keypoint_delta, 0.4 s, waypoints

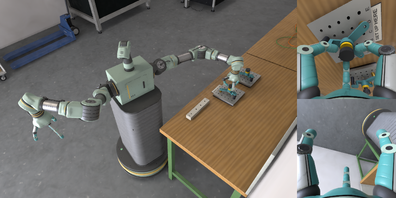R -620 913 677, 0 100 0, 84 0 54, 142, tips 0 -82 147, 71 41 147, -71 41 147. L 547 1174 1209, 0 100 0, -79 0 61, 43, tips 0 30 133, 25 -15 133, -25 -15 133. Base. Camera 1264, -6 72 69, 100 8 0

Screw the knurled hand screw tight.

L501500500495499483503499516t500500500i500500500m500500500 B500500500
